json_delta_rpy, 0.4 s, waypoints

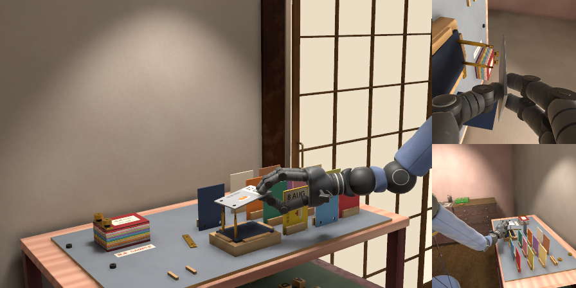R 484 -664 151, 97 23 -7, 5 10 99, 0, tips 0 -11 176, 15 9 177, -15 9 178. Base. Camera 377 673 552, 17 -97 -20, -99 -17 -2

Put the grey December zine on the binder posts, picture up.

{"arm": {"position": {"x": -3.3, "y": -3.1, "z": -31.2}, "rotation": {"roll": -0.5, "pitch": -1.2, "yaw": -0.9}, "thumb": {"thumb_x": 0.0, "thumb_y": 21.3, "thumb_z": -11.2}, "index": {"index_x": 0.0, "index_y": -15.7, "index_z": -7.6}, "middle": {"middle_x": 0.0, "middle_y": -17.5, "middle_z": -7.9}}, "base": {"forward": -0.1, "left": 0.0, "turn_left": 0.0}}
